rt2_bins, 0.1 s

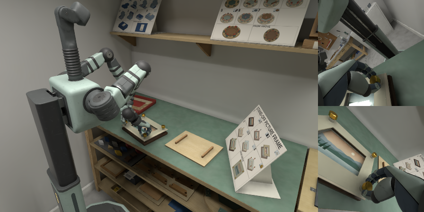R 364 -101 929, 0 1 -100, 95 -31 0, 18, tips 11 23 104, 19 53 105, 5 54 104, -8 36 47. L 371 115 929, 1 1 -100, 85 53 1, 18, tips 14 -24 104, 20 -54 105, 5 -55 104, -8 -36 47. Base. Camera -276 -909 1617, 62 65 -43, 72 -69 -1

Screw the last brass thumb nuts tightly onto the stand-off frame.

0 128 128 128 129 129 90 245 128 128 128 128 128 128 128 128 128 128 128 128 128 128 127 128 128 89 246 128 128 128 128 128 128 128 128 128 128 128 128 128 128 128
